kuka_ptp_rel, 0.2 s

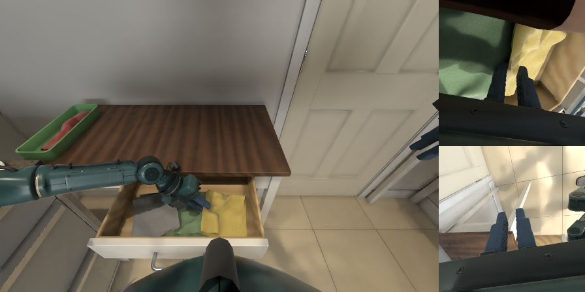R joints 130 91 -106 119 -85 98 -61, 368 -414 1039, 26 0 -97, -97 1 -26, 13. L joints 68 44 -97 107 93 -42 51, 390 49 776, -4 -61 -79, -1 -79 62, 16. Torso joints 345. Base. Head 0 42. Camera 113 0 1279, 74 0 -67, 0 -100 0

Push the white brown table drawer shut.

L: PTP_REL {A1 0.54, A2 1.32, A3 0.59, A4 0.74, A5 1.10, A6 -0.89, A7 -0.81}
